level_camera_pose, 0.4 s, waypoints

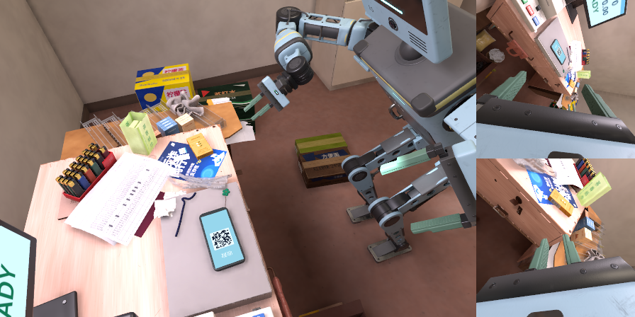R -12 673 827, -80 51 -32, -60 -71 38, 28. L 245 459 310, -80 59 13, -45 -72 53, 110. Camera 914, -6 73 68, 100 8 0
R497668457420551468440429538028 L561615328420559513455428553110

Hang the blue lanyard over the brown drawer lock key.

L551630325422559520453424545110
